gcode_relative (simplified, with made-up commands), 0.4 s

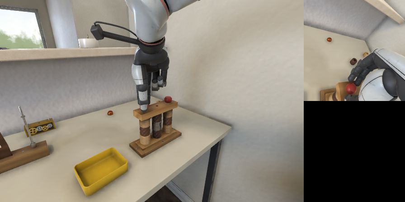R 547 8 183, 0 2 -100, 79 -62 -1, 33, tips 21 39 177, 34 94 179, 9 93 178, -14 57 94, -30 55 85. Base. Camera 186 276 360, 72 -60 -36, -65 -76 -1

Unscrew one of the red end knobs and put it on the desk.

G91 G1 X0.6 Y-0.4 Z-0.3 A0.1 B0.1 C-42.2 S33.6
